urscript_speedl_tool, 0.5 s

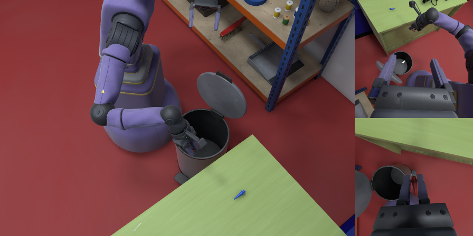R -10 1072 451, 36 89 -28, -59 -2 -81, 14. L 35 806 761, -13 57 -81, -99 -16 5, 68. Camera 1704, -5 88 47, 100 6 0

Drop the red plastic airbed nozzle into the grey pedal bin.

speedl(in_tool([-0.133, -0.157, 0.110, 0.08, -0.09, -0.17]), a=5) # right
rq_move(255) # right
speedl(in_tool([0.001, -0.001, 0.000, 0.00, 0.00, 0.00]), a=5) # left
rq_move(0) # left
